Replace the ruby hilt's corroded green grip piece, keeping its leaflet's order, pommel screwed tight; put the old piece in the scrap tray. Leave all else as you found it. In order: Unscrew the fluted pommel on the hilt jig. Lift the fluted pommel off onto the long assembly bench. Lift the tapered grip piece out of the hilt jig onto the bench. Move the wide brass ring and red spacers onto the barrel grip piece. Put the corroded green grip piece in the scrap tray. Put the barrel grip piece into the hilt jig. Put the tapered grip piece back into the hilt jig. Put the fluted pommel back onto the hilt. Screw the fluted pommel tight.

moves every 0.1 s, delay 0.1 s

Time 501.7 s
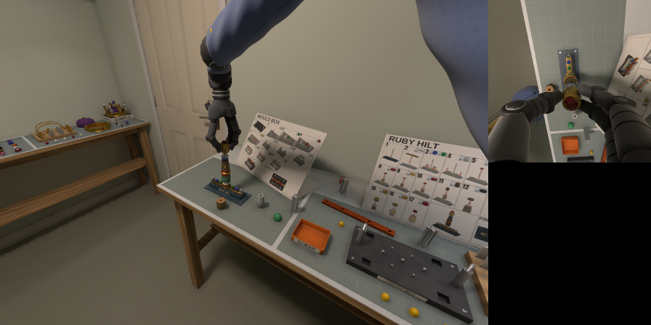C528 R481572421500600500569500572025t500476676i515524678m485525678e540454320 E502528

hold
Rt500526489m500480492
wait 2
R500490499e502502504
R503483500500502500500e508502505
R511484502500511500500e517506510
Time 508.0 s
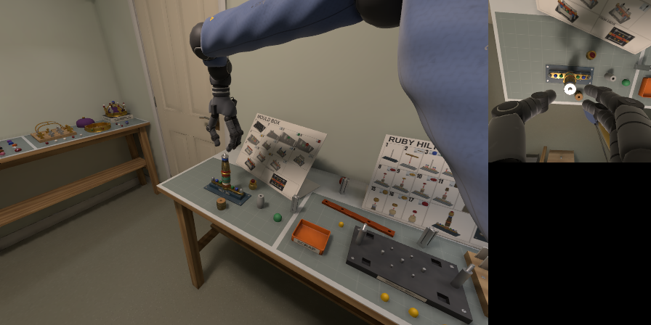C528 R481573422500600500582500442048t500464676i515535678m485535678e558476343 E502528

R499537498
R499530498
R499522498
R499511499
hold
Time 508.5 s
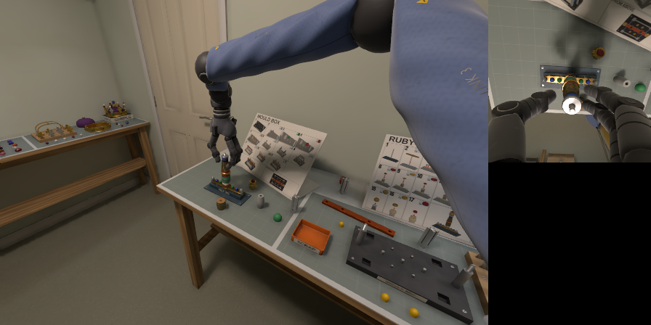C528 R480590421500600500582500442048t500464676i515535678m485535678e561483347 E502528

hold
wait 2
Rt500504500i500495499m500496500
Ri500494499m500495500
Rt500504500
Rt500504500i500496500m500495500
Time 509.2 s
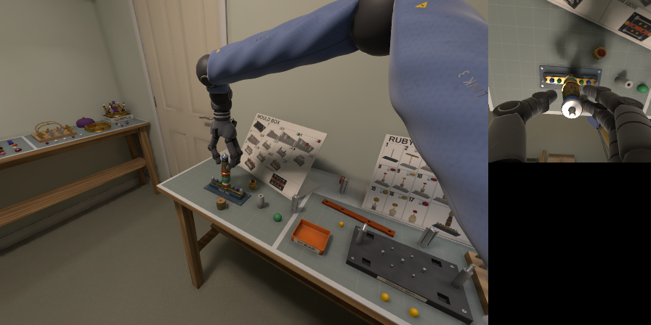C528 R480590421500600500582500442041t500467676i515531678m485531678e561483347 E502528

Rt500504500i500496500m500495500
Rt500504500i500496500
Rt500504500i500496500m500495500
Rt500504500i500496500m500495500
Rt500504500i500496500
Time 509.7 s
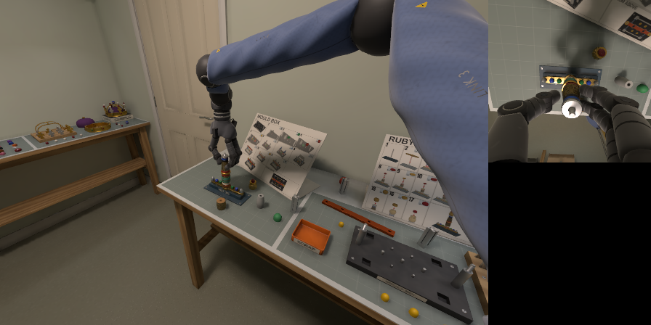C528 R480590421500600500582500442029t500473676i515525678m485525678e561483347 E502528

Rt500504500i500496500m500495500
Rt500504500i500496500m500499500
Rt500501500i500499500m500499500
Rt500505498i500497499m500496498
Rt500509496i500493497m500492497
R499498499t500511496i500492497m500491497
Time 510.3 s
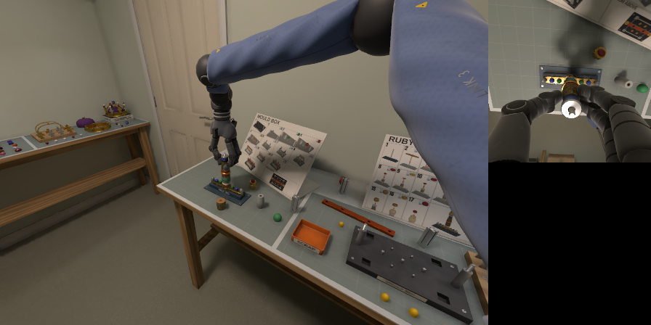C528 R480590421500600500582500442022t500477676i515522678m485522678e561483347 E502528

R499494498i500491497m500491497
R499488498i500492498
R499479499
R499472499
R498465499
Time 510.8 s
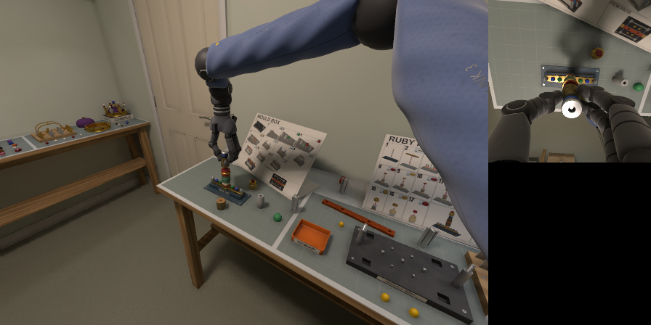C528 R480582421500600500582500442021t500477676i515522678m485521678e560479345 E502528

R498462500
R499464501e484483486
R499469505e478481484
R500480514e475491491
R502490525
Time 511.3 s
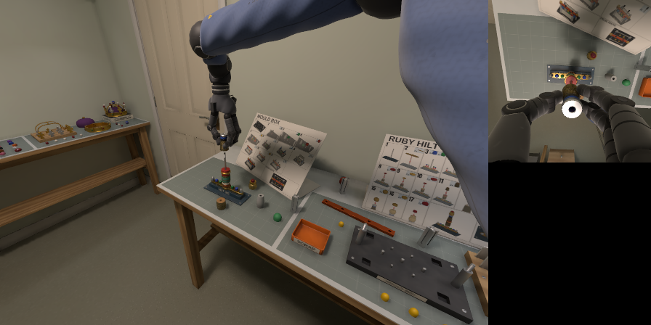C528 R481566424500600500582500442021t500477676i515522678m485521678e552469338 E502528

R504501539
R505506547
R504510544
R503512537
R502517525
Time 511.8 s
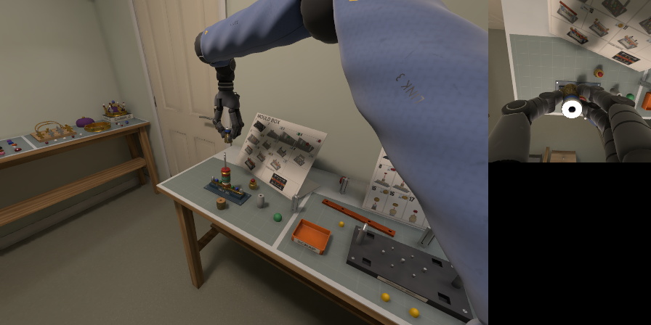C528 R483570446500600499582499442021t500477676i515522678m485521678e534481343 E502528

R502523514e496526516
R501527505
R501529500
R499529498
R499528498501500500500
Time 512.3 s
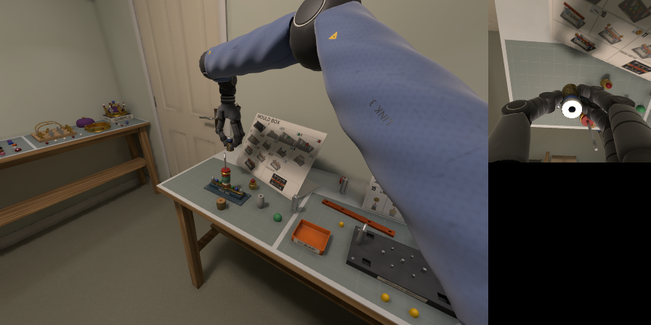C528 R484585450500600499582500442021t500477676i515522678m485521678e537490349 E502528

R499528499
R499529499
R499529498
R500528498
R499528498
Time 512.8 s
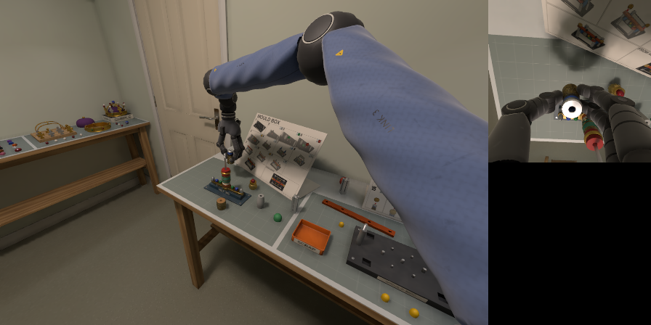C528 R484601450500600500582500442021t500477676i515522678m485521678e542497354 E502528

R499528499
R499528499
R499527499
R499523498e501522510
R500517498
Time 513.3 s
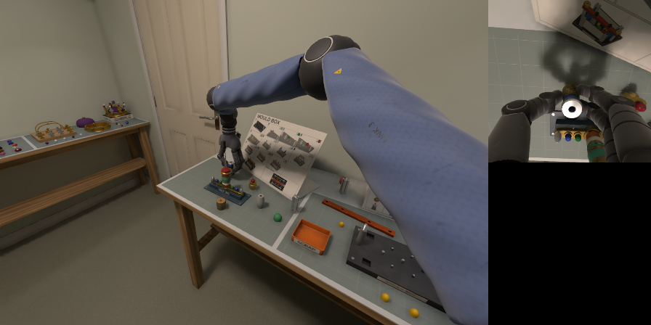C528 R484616450500600500582500442021t500477676i515522678m485521678e545505358 E502528

R500510499
R500506499
hold
hold
R499500499t500507498i500494498m500494499
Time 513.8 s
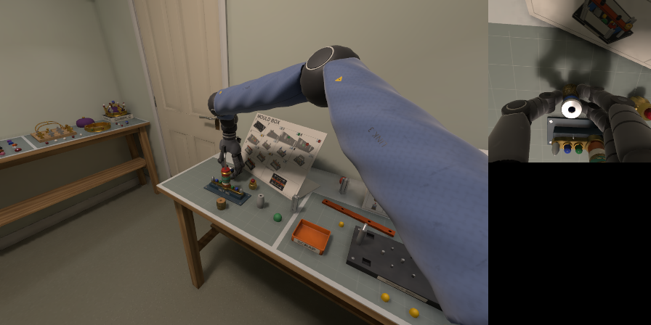C528 R484619451500600500582500442022t500477676i515522678m485521678e546508360 E502528

Rt500503499i500498499m500498499
Rt500499500i500501500m500501500
Rt500498500i500502500m500502500
Rt500497500i500503500m500503500
R499498499t500496500i500504500m500504500
R499491499t500487500i500513500m500513500
R499482498i500513500m500513500
R499469498t500490500
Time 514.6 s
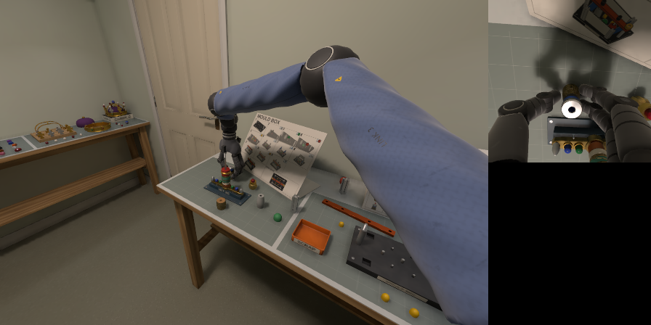C528 R484617450500600500582500442040t500468676i515531678m485530678e546506359 E502528

R499457499
R499447499
R499440499
R499438499
R498440498
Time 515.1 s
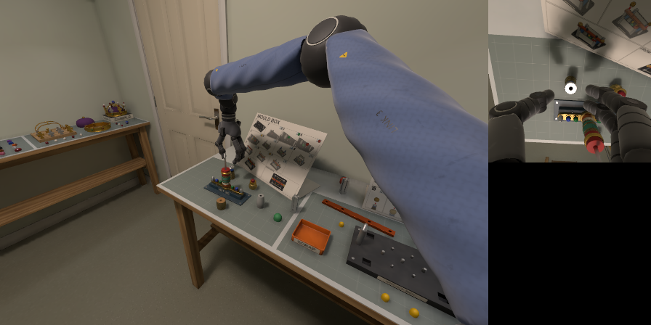C528 R484592450500600501582501442054t500461676i515538678m485537678e540492351 E502528

R498449493
R497460484
R497473468
R496481454
R495486448
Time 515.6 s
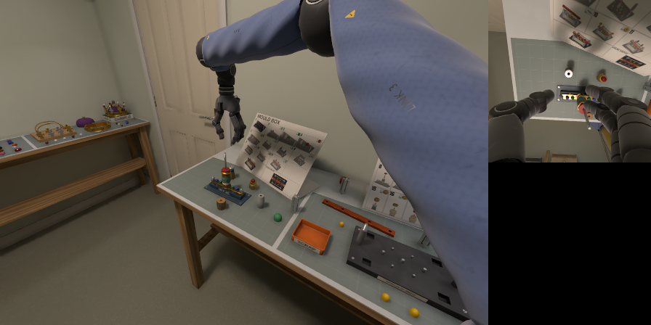C528 R483570441500600501582500443054t500461676i515538678m485537678e545478343 E502528

R494490450e527476484
R495500461e518484488
R496512475e512498499
R498527488
R499536496
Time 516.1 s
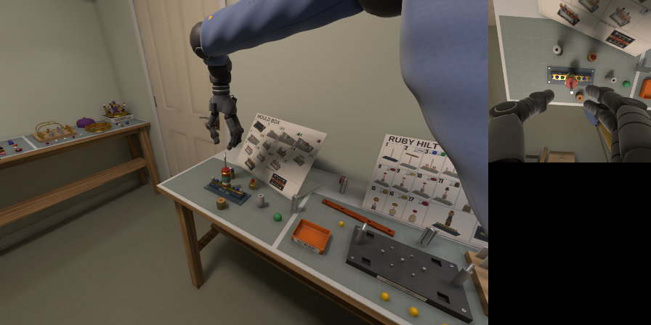C528 R481569423500600501582501442054t500461676i515538678m485537678e555470339 E502528

R499540499
R499539498e509528520
R499539497
R499539498
R499531499
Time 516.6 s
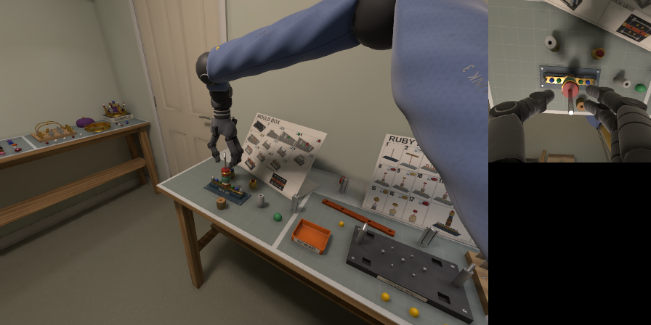C528 R481592421500600500582500443054t500461676i515538678m485537678e561484348 E502528

R499521499
R499510499
hold
hold
hold
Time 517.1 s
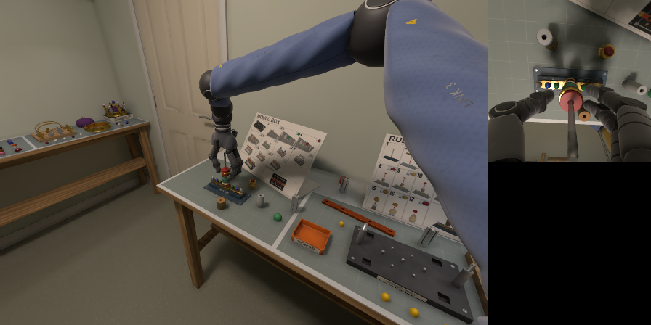C528 R481601421500600500582500442054t500461676i515538678m485537678e562487350 E502528

R499499499
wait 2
R499500499t500503500i500497500m500498500
Rt500506499i500495499m500496499
R499500499t500502500i500498500m500498500
Rt500508499i500494499m500494499
Rt500499501i500501501m500500501
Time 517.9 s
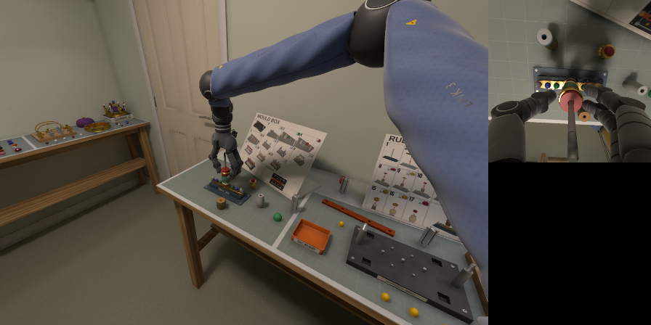C528 R481601421500600500582500442047t500465676i515535677m485535677e562487350 E502528

R499499499t500498501
Rt500502501i500498501m500498501
Ri500495500m500495500
Rt500505500
Rt500505500i500495500m500495500
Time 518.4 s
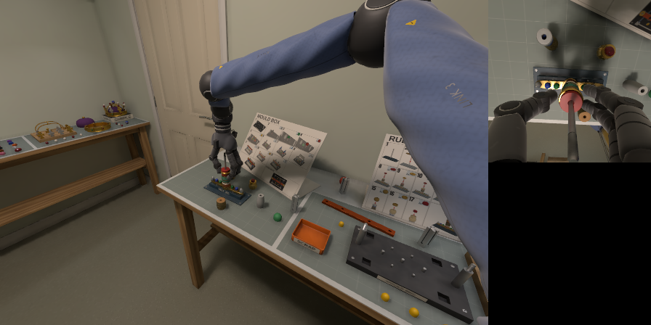C528 R481601421500600500582500442041t500468677i515532678m485532678e562487350 E502528

Rt500505500i500495500m500495500
Rt500505500i500495500m500495500
Rt500505500i500495500m500495500
Rt500499500i500495500m500495500
Rt500502500i500499500m500499500
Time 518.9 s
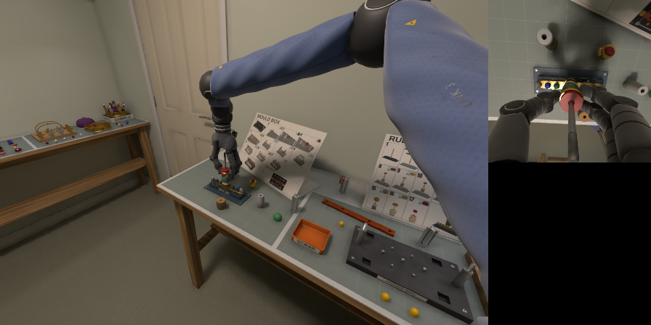C528 R481601421500600500582500442028t500473677i515525678m485525678e562487350 E502528

R499499499t500505498i500498499m500498499
R499498499t500508498i500498499m500498499
R499494499i500496499m500496499
R499487499
R499478499
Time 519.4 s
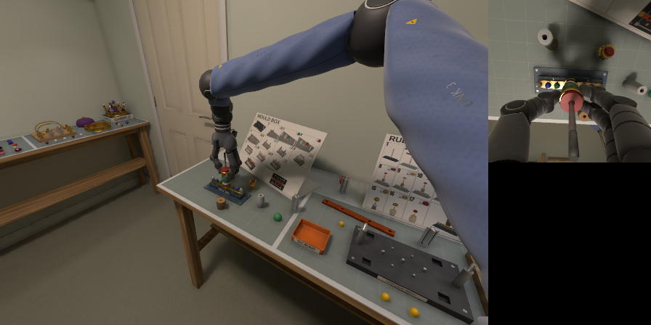C528 R480599421500600500582500442027t500475677i515524678m485524678e562486349 E502528

R499470499
R499464499
R499460499
R499458499
R499459499
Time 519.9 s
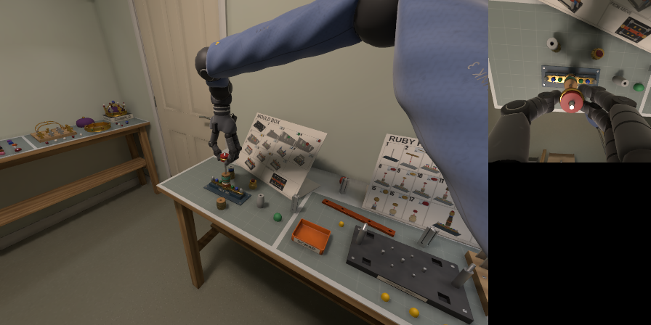C528 R480583421499600500582501443027t500475677i515524678m485524678e561479345 E502528

R499459499
R499461498
R498463495e485480484
R497470489500502499500e486476480
R495480475500507499500e500481484
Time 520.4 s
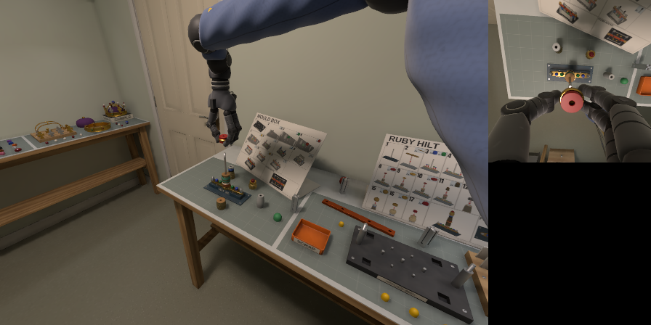C528 R480563420500600500582500442027t500475677i515525678m485524678e556469337 E502528

R494491462500512500500e516491492
R493499456500515500500e523496496
R494504455499516500500e518493492
R494514464499511500500e513497497
R494524476499505500500e510507506
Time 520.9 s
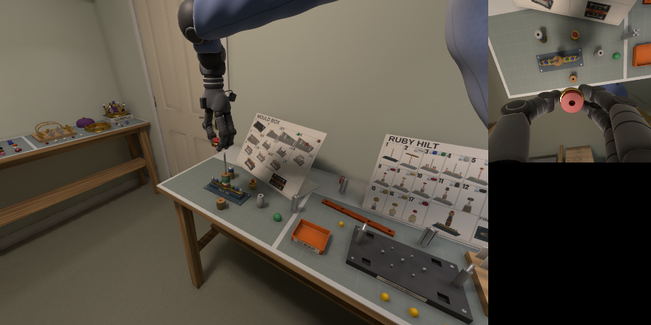C528 R478562400500600501566501425027t500475677i515525678m485524678e563461330 E502528

R497533489
R499538496
R500539499
R499538498500500500500e506526522
R499537498e506527522
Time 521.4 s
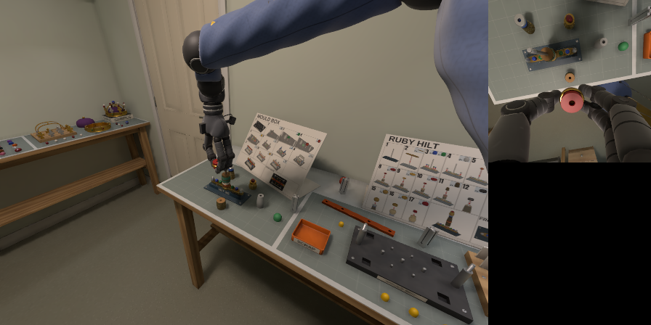C528 R477581396500600500564500423027t500475677i515525678m485524678e568468336 E502528

R499536498
R499530499
R499520499
R499509498
hold
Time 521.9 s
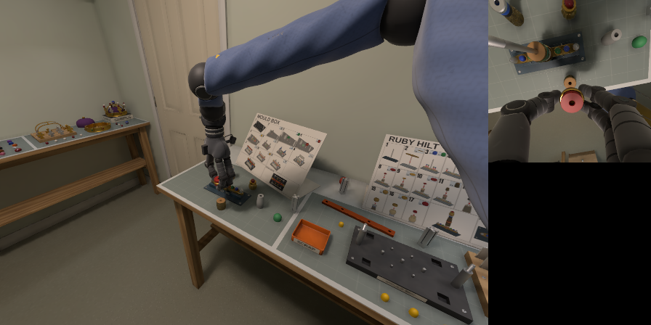C528 R477597396500600500564500423027t500475677i515525678m485524678e569479344 E502528

hold
R499499499
hold
hold
hold
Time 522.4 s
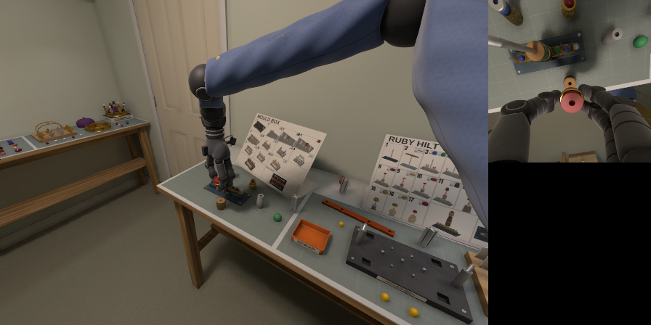C528 R477597396500600500564500423027t500475677i515525678m485524678e570479345 E502528

R499503499
R499509500
R500518501
R500524501
R500526500
R499523499
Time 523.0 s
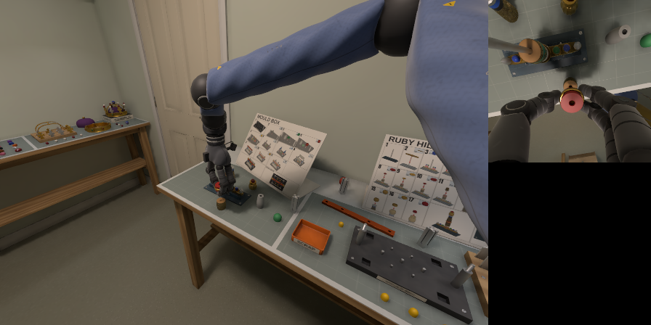C528 R477606397500600500564500423027t500475677i515525678m485524678e570485349 E502528

R499518499
R499512499e498507504
R499508499
R499506499
R499505499
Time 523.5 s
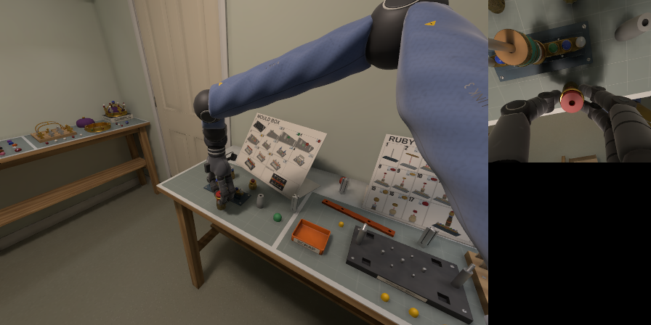C528 R477614397500600500564500423027t500475677i515525678m485524678e569489351 E502528

R500504499
R499502499
hold
hold
hold
hold
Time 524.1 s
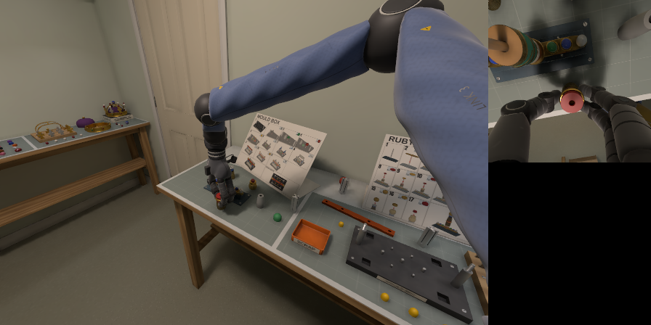C528 R477616397500600500564500423028t500474677i515525678m485524678e569490351 E502528

Rt500502499i500498499m500498499
Rt500499500i500499500m500499500
Rt500498500i500502500m500502500
Rt500497500i500503500m500503500
Rt500496500i500504500m500504500
R499498499t500493500i500508500m500508500
R499492499t500489500i500511500m500511500
R499483499
R499470499i500505500
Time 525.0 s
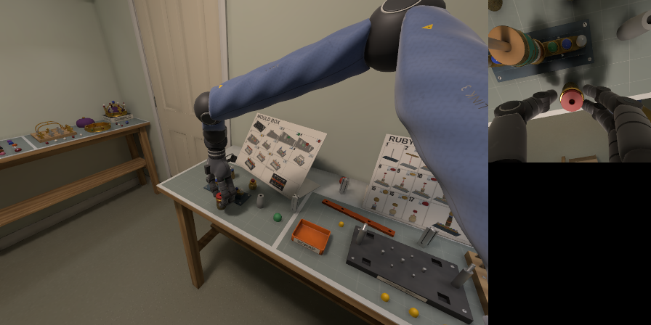C528 R477613397500600500564500423051t500463677i515536678m485536678e569488350 E502528

R499459499
R499449499e499474483
R499443500e497470480
R499440500
R499442501
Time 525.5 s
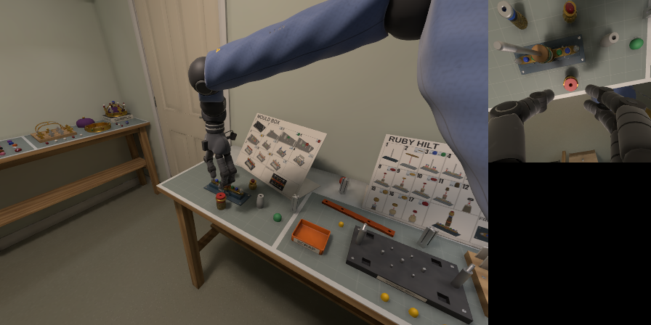C528 R477590397500600500564500423054t500461677i515537678m485538678e570477343 E502528

R500451508500499500500
R501460518500497500500
R504474532500490499500
R505484543500484499500e468496497
R505493543500483499500
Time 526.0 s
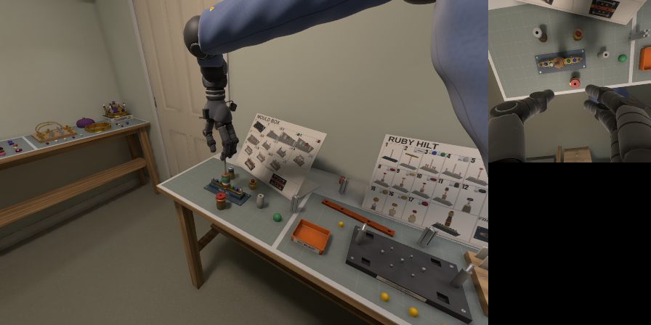C528 R479568410500600500574500433054t500461677i515538678m485538678e561466335 E502528

R503499535501487500500
R502511522501493500500
R502523511
R500533503
R499537500
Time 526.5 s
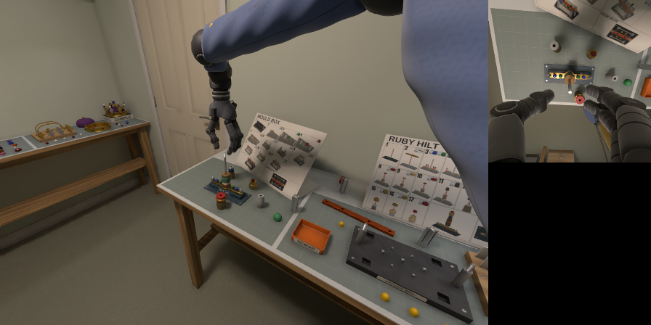C528 R481574421500600499582500442054t500461677i515538678m485538678e555470338 E502528

R499539498
R499538498
R499538498
R499537499
R499530499
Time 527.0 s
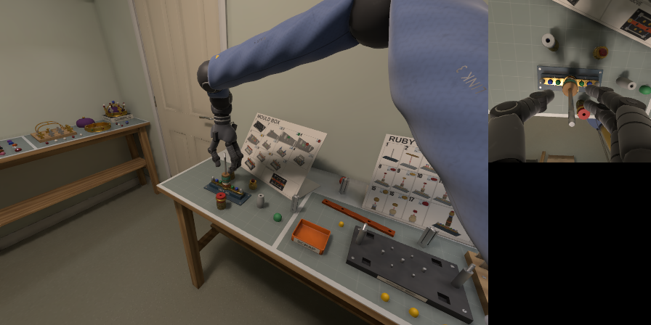C528 R481597421500600500582500442054t500461677i515538678m485538678e559482347 E502528

R499520499
R499509498
hold
R500499499
hold
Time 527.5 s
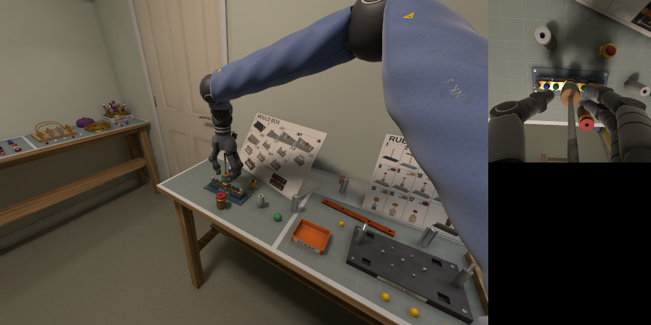C528 R481603421500600500582500442054t500461677i515538678m485538678e560485349 E502528

hold
hold
R499498500t500503499i500498499m500498499
R499498501t500509498i500493499m500493499
R499498501t500504499i500497499m500497499
Rt500510498i500492499m500492499
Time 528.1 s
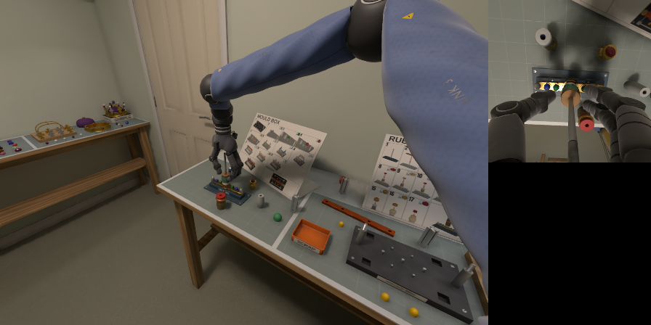C528 R481603422500600500582500442046t500466676i515534678m485534677e560485349 E502528

Rt500497501i500502500m500501500
Rm500502501
Rt500501502i500498501m500498501
Rt500504501
hold
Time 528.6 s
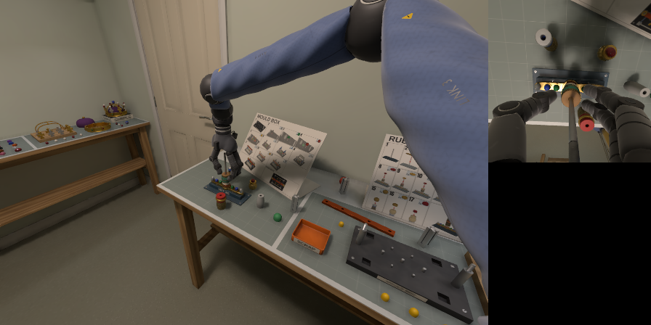C528 R481603422500600500582500442040t500468677i515531678m485531678e560485349 E502528

Rt500506500i500495500m500495500
Rt500506500i500495500m500495500
Rt500506500i500495500m500495500
Rt500506500i500495500m500495500
Rt500500499i500495500m500501500
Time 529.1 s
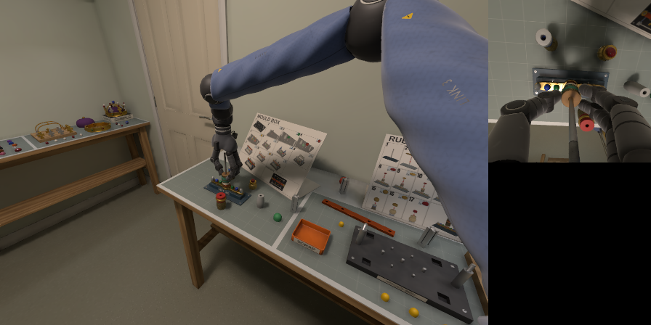C528 R481603422500600500582500442028t500475677i515525678m485527678e560485349 E502528

Ri500495500
Rt500505498i500498499m500496499
Rt500511497i500496498m500493498
Rt500510498i500497499
R499498499t500509497i500495498m500493498
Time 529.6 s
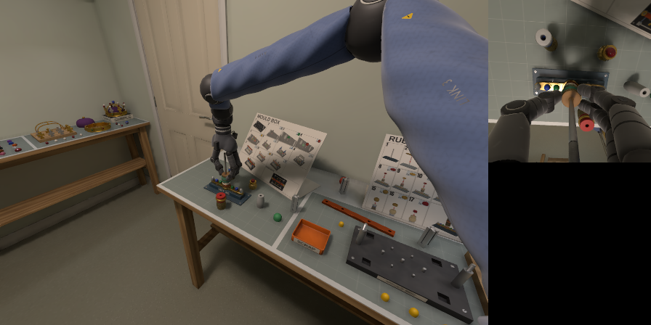C528 R481603422500600500582500442026t500476676i515523678m485526678e560485349 E502528

R499493499t500509497i500494498m500492498
R499487499
R499479499e495490494
R499472498t500509497m500491498
R499465498t500510497i500493498
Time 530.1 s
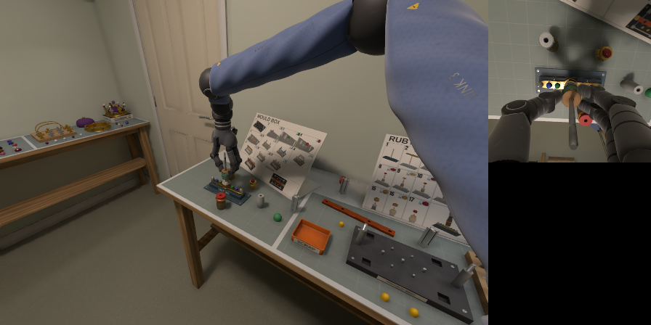C528 R481595422500600500582500442026t500476676i515523678m485526678e559480346 E502528

R499462499t500511496m500490497
R499460499t500513496i500492498m500490497
R498460499
R498460499
R499462499t500512496i500492497
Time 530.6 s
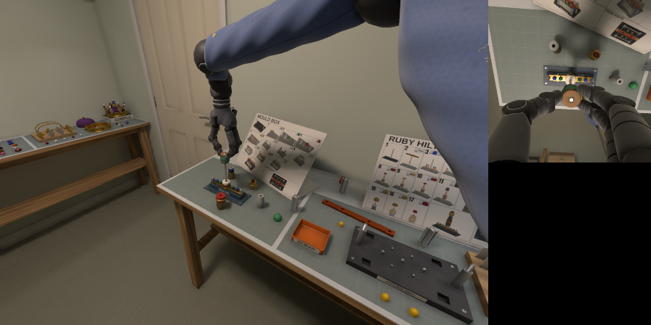C528 R481577422500600500582500442025t500477676i515523678m485526678e557473340 E502528

R502465496
R507471492
R518483483
R529497474
R537510468e549495492
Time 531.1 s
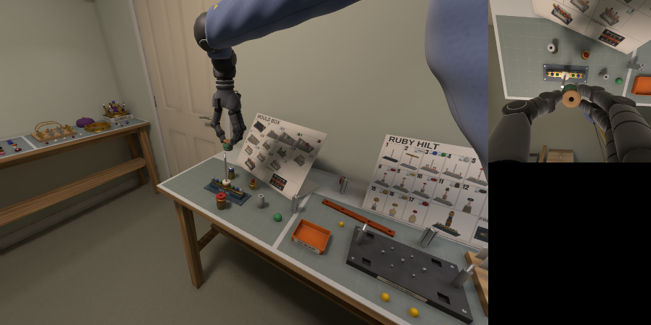C528 R487564417500600501582500442025t500477677i515522678m485526678e559465333 E502528

R540519465e553499492
R539524463
R538524463
R540525463
R540525464
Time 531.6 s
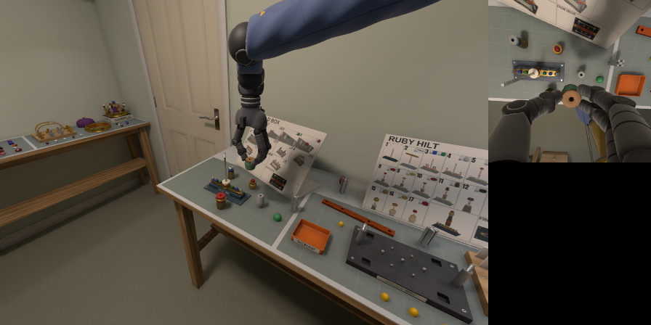C528 R510577397500600501582501442025t500477677i515522678m485526678e594464327 E502528

R540525464e546509489
R540525463e545509487
R539524463e544511486
R540525463e544513486
R540525464499499499500e543514485
